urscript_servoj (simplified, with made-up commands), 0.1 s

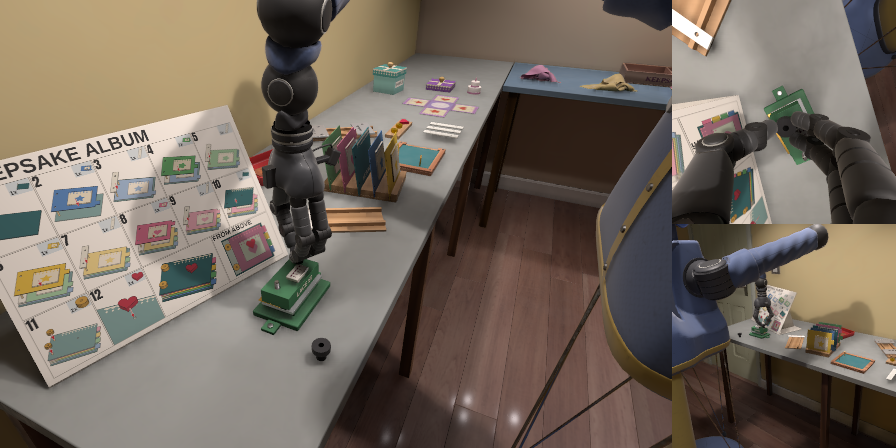R joints 107 15 -112 117 -68 7 40, 610 45 95, 0 0 -100, -86 50 0, 16, tips 0 -20 176, 15 18 177, -15 18 178. Torso joints 660. Base. Camera 303 552 509, 36 -77 -54, -90 -43 1
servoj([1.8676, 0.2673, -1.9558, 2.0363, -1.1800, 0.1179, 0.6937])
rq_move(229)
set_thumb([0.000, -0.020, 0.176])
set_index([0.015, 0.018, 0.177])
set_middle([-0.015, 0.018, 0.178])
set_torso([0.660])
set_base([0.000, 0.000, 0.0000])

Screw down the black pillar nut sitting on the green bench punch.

servoj([1.8439, 0.2727, -1.9271, 2.0321, -1.2145, 0.1131, 1.1212])
rq_move(254)
set_thumb([0.000, -0.013, 0.174])
set_index([0.015, 0.015, 0.176])
set_middle([-0.015, 0.013, 0.176])
set_base([0.000, 0.000, 0.0004])
